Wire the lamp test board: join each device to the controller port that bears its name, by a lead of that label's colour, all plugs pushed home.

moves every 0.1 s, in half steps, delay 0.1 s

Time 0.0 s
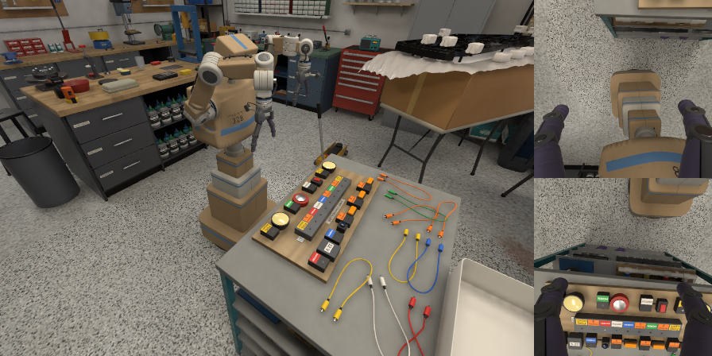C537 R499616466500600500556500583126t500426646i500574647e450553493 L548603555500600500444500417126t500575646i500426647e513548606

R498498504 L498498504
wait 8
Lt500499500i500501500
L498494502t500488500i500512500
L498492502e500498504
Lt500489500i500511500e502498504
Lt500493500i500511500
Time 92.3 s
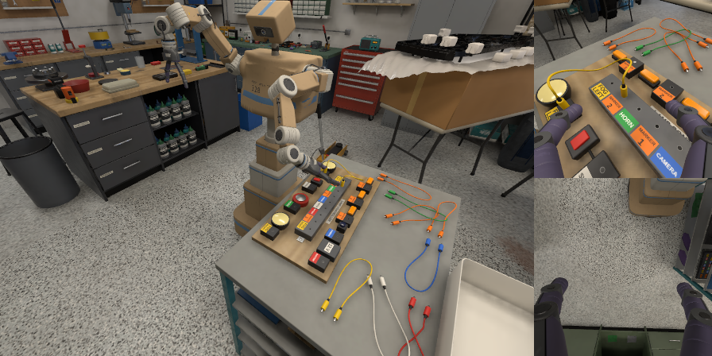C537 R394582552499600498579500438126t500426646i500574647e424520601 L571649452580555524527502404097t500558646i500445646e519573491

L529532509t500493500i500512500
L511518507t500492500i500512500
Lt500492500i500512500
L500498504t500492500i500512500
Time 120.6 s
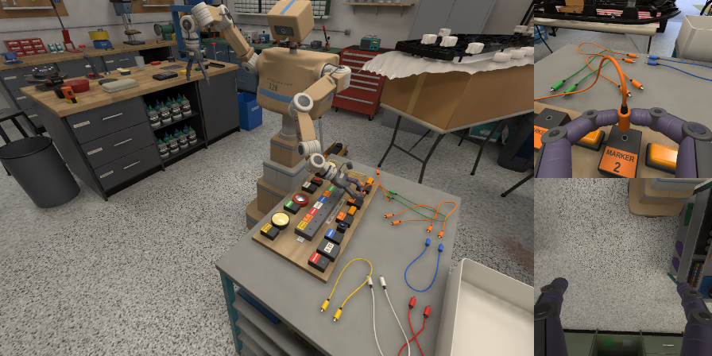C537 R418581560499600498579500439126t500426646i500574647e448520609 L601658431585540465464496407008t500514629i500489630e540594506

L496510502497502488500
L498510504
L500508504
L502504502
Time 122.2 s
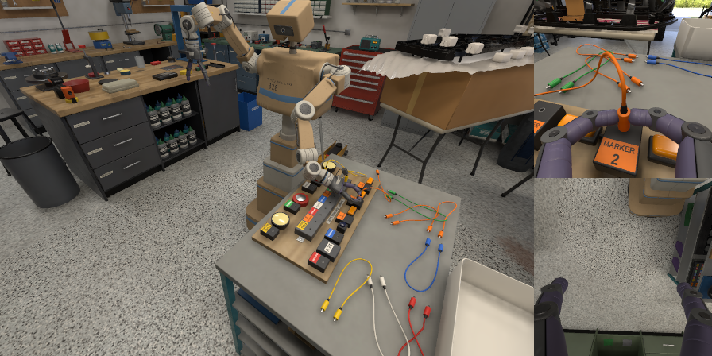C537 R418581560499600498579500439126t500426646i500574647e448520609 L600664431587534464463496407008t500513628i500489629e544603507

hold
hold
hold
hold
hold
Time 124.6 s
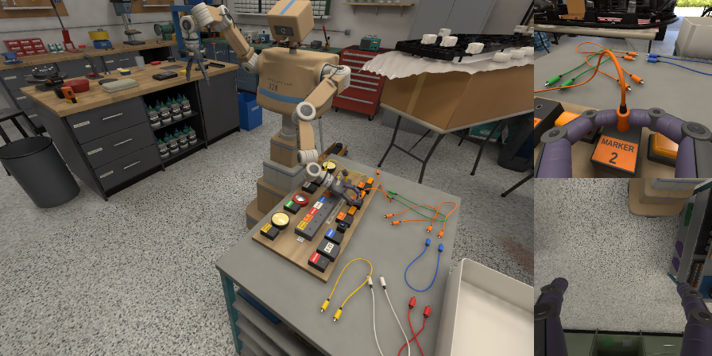C537 R418582560499600498579500439126t500426646i500574647e448520609 L600665431587534465464496407007t500512628i500489630e545604506

L502498502
hold
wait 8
Le502508504
hold
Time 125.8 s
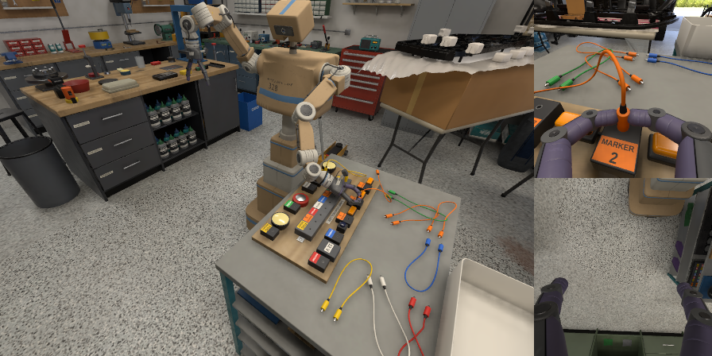C537 R418581560499600498579500439126t500426646i500574647e448520609 L600665431587534465464496407007t500512628i500489630e545604506

Le505518508
L502498502t500485490i500526480e509522505
Lt500484489i500528478e514524501
Le519518494
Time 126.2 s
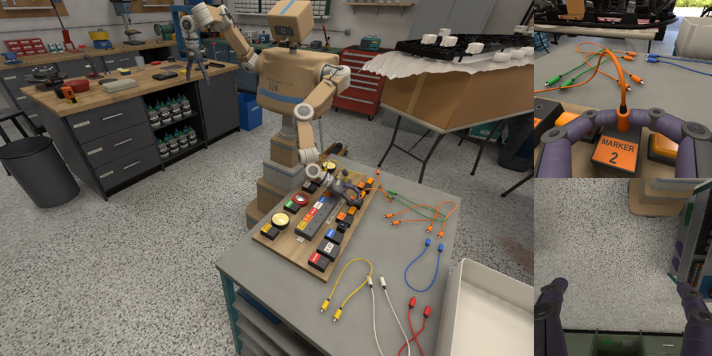C537 R418582560499600498579500439126t500426646i500574647e448520609 L600665431587534465464496407007t500512628i500489630e545607508

Lt500483489e523516490
Le527514485
Le530512481
Lt500489494i500519488e530506479
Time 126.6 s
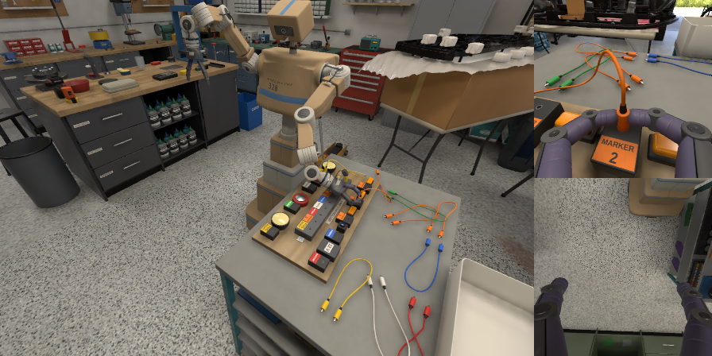C537 R418581560499600498579500439126t500426646i500574647e448520609 L600665431587534465464496407007t500512628i500489630e548610507

L502500502t500498499i500504499
L502502504t500502500i500499500
Lt500504500i500497500
Lt500506501i500494500
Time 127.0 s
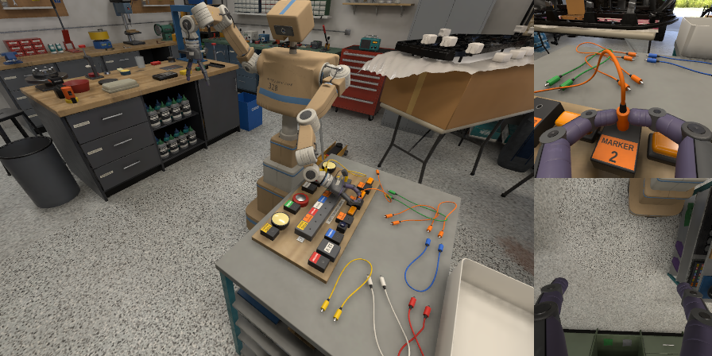C537 R418581560499600498579500439126t500426646i500574647e448520609 L600665431587534465464496407010t500513628i500487630e551612505

Lt500506501i500493500
Lt500504501i500495500
Li500498500
Lt500500501
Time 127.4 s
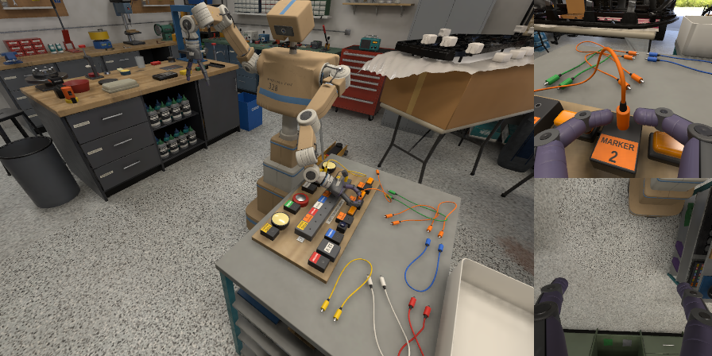C537 R418581560499600498579500439126t500426646i500574647e448520609 L600666431587534465464496407023t500520629i500481630e551612505

hold
L500494504
L498494504
L491490507
L475478515
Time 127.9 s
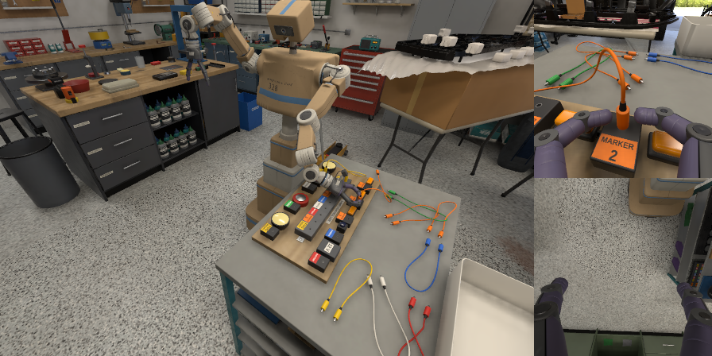C537 R418581560499600498579500439126t500426646i500574647e448520609 L600665431587534465464496407023t500520630i500481630e551612505

L462458522
L456434527504500500500
L461412528510500501500
L476394525522500504500e463458516
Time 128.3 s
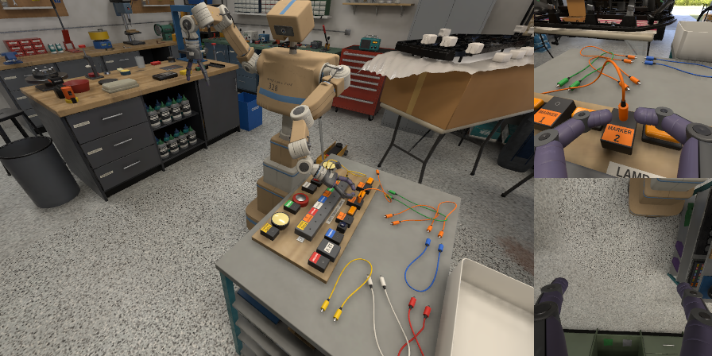C537 R418581560499600498579500439126t500426646i500574647e448520609 L592656435587535465463498407023t500520630i500481630e544609510

L494388521535502506500e477450494
L510384519543502508500e486434481
L525390526547504509500e486424477
L540402538549504511500e492428479
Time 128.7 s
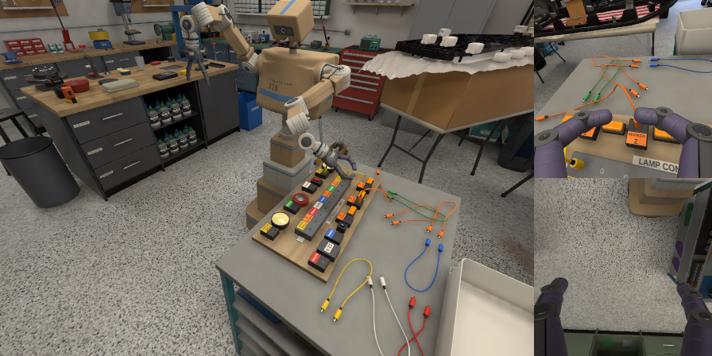C537 R418581560499600498579500439126t500426646i500574647e448520609 L590634439584547473461518410023t500520630i500481630e537600512

L556418555552506515500e496436484
L569440565552510517500e499446486
L576462573552512519500e504450483
L581480580554516521500e508450481
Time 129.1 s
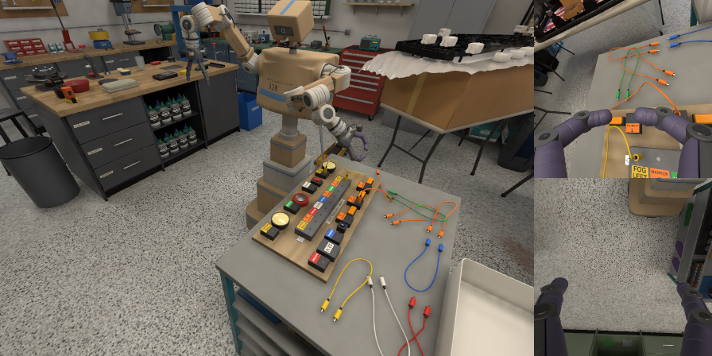C537 R418581560499600498579500439126t500426646i500574647e448520609 L603619452575565490450546427023t500520630i500481630e536585509

L579492580553516523500e515444474
L583496582553518525500e525436467
L583494580551520527500e536426462
L583496580549524529500e550426459
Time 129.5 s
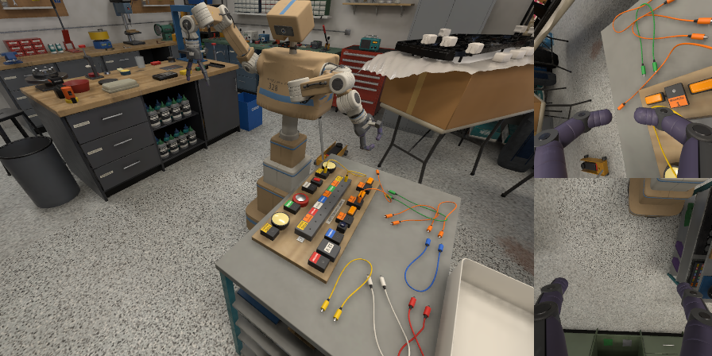C537 R418581560499600498579500439126t500426646i500574647e448520609 L617618467564577505435557450023t500520630i500481630e538576505

L581500580547524531500e566434453
L580506578546524534500e575448448
L576520575542524536500e585474443
L569542569538526536500e591500444
